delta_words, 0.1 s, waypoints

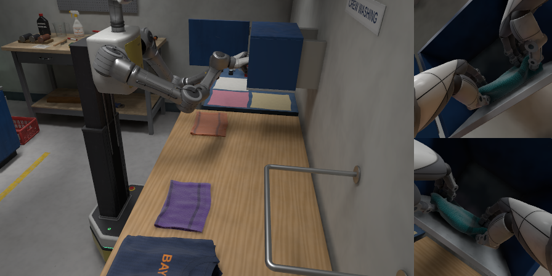R 278 589 1687, 64 76 6, 76 -65 2, 24, tips 15 32 134, 25 72 135, 6 72 135, -11 68 131. L 283 589 1815, 86 49 -12, -48 87 11, 23, tips 16 -34 134, 25 -74 136, 6 -73 135, -11 -68 131. Base. Camera 1749, 0 51 86, 100 -1 0

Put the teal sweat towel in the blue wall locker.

R right 1 up 1 tipaway 0 open 1t499498500i500501500m500501500r500502501 L right 1 up 2 tipright 1 open 1t499502500i500499500m500499500r500498501 B500500500
